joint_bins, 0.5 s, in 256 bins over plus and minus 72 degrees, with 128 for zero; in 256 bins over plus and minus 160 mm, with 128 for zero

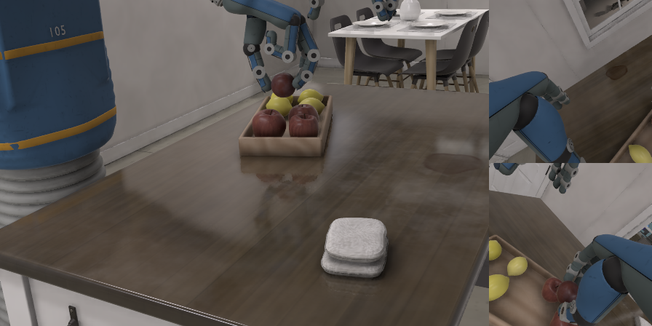R joints 139 -23 17 93 85 6 -80, 756 70 143, 12 -6 -99, 93 35 9, 47, tips 27 37 198, 42 110 200, 11 110 199, -19 69 90. L joints 134 36 39 90 97 43 -132, 813 325 261, 0 0 -100, -100 0 0, 154, tips 27 17 196, 37 -167 198, 7 -168 200, -22 -169 194. Torso joints 330. Camera 1364 -1111 429, -49 80 -34, 86 50 -6

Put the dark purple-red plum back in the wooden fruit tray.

125 132 135 125 139 136 116 53 128 128 128 128 128 128 128 128 128 128 128 128 128 128 128 128 128 128 128 255 128 128 128 128 128 128 128 128 128 128 128 128 128
